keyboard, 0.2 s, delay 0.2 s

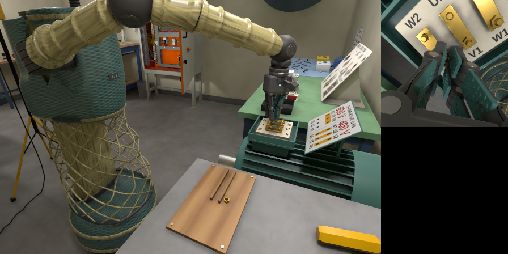R 298 327 754, 0 100 0, -99 0 -11, 8. Base. Camera 420, -1 44 90, 100 3 0

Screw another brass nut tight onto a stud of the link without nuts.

> e10 z10
